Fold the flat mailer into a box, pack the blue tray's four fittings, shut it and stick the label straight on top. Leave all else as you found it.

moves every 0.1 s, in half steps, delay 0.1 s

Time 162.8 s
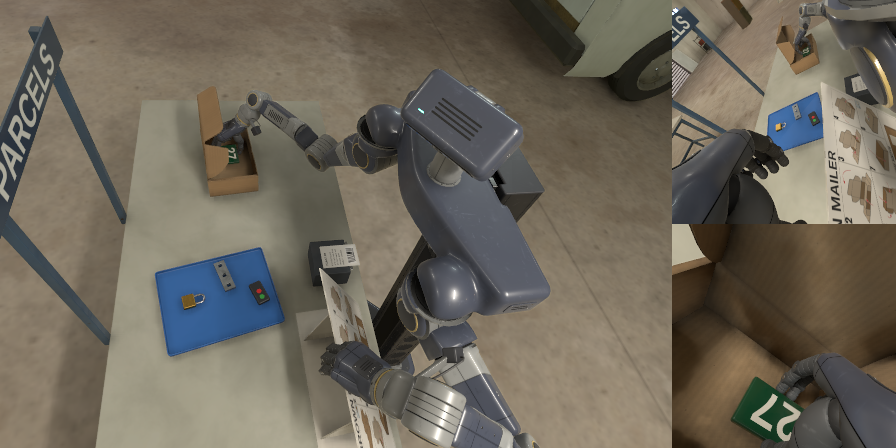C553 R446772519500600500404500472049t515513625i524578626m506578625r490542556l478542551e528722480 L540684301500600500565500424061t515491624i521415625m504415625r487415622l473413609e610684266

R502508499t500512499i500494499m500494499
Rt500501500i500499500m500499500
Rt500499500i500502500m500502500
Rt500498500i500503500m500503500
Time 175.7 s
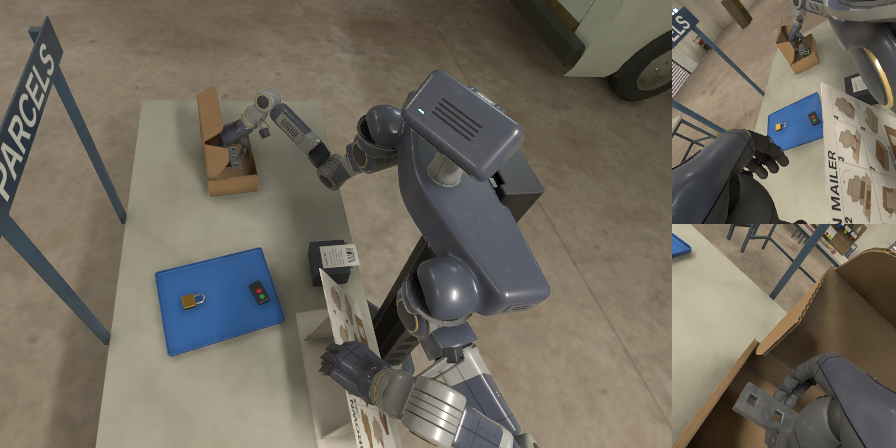C553 R455751495500600500404500472027t515525625i523566626m506566625r490542556l478542551e538733471 L540684301500600500565500424061t515491624i521415625m504415625r487415622l473413609e610684266

hold
R502496499
hold
R502500499t501523493i499488496m500491497r500501500
R499520498
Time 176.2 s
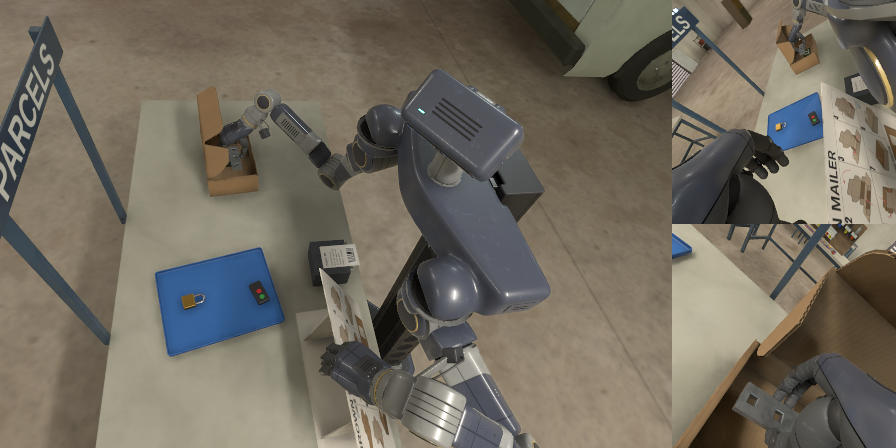C553 R455751495500600500404500472027t515525625i523566626m506566625r490542556l478542551e539732471 L540684301500600500565500424061t515491624i521415625m504415625r487415622l473413609e610684266

R493540497
R492556495
R493562497
R499562498
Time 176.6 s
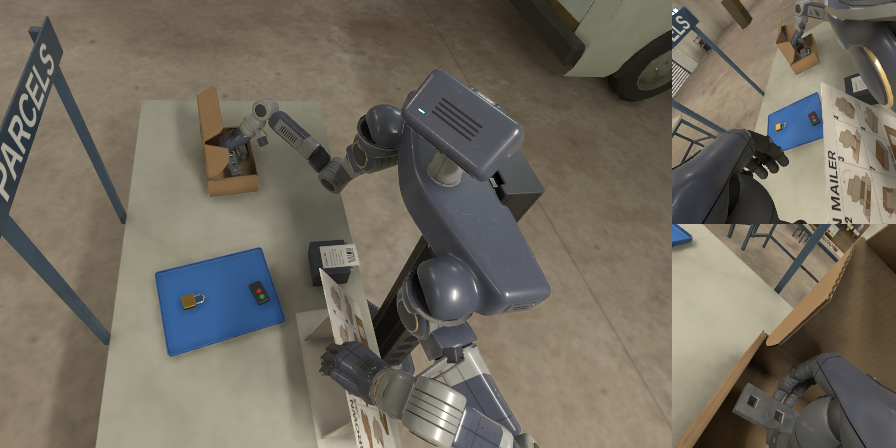C553 R453761494500600500404500472026t513525624i524566625m507567625r490543556l478542551e540734469 L540684301500600500565500424061t515491624i521415625m504415625r487415622l473413609e610684266

R502554499
R503540501
R503528501
R503518501t504522494
